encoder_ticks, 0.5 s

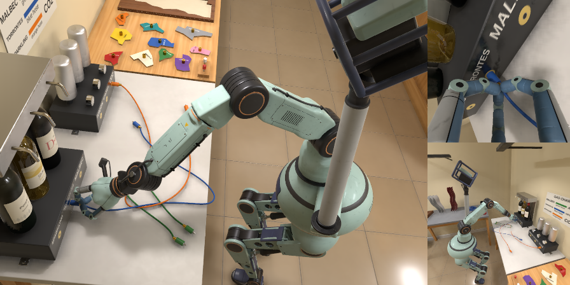R joints -40 43 86 -104 22 -65, 585 428 821, 72 23 -66, -63 -18 -75, 2, tips 0 -6 129, 9 7 134, -9 4 134. Torso joints 161. Base. Camera 122 913 1831, 13 -65 -75, -94 -33 12
1592,2532,3024,868,2293,1308,2,0,-6,129,9,7,134,-9,4,134,161,0,0,2048

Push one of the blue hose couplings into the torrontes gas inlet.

1592,2530,3029,848,2297,1329,21,0,-19,133,17,10,132,-17,10,133,161,1,0,2048
